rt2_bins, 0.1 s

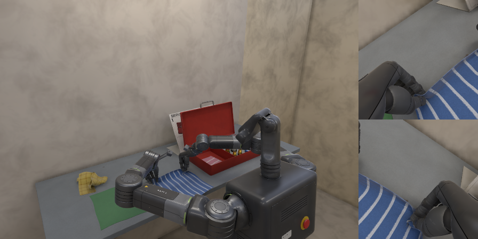R 636 -47 29, -6 20 -98, 99 14 -3, 0, tips 9 41 124, 18 43 123, 4 53 128, -13 47 122, -28 49 109. L 638 128 28, -6 -20 -98, -99 15 3, 0, tips 14 -41 125, 20 -53 126, 4 -49 126, -13 -47 122, -28 -49 109. Base. Camera -382 650 782, 78 -52 -34, -56 -83 -1

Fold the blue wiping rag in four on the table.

0 139 128 127 128 128 128 255 128 128 128 128 128 128 128 128 128 128 128 128 128 128 128 140 128 127 128 128 128 255 128 128 128 128 128 128 128 128 128 128 128 128 128 128 128 128 128 128
